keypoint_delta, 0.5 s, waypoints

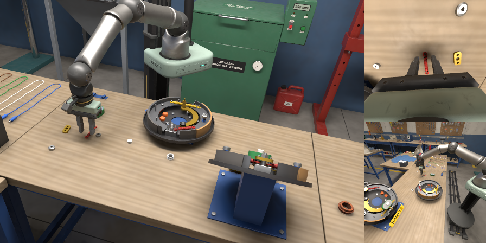R -304 674 905, 0 100 0, -97 0 23, 32. Base. Camera 1507, 4 56 83, 100 -7 0

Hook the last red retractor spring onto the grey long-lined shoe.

R500520500499500500499500500 B500500500
